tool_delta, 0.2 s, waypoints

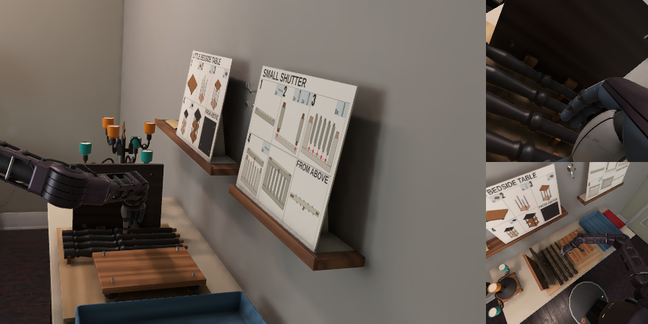R -298 586 1522, -10 99 9, -9 -10 99, 45, tips 12 11 105, 18 68 105, 4 69 105, -10 69 102, -23 70 92. Base. Camera 707, 2 23 97, 100 -9 0

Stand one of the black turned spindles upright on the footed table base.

R509505515497499480491t501505499i500497500m500498500r500499500l500499500
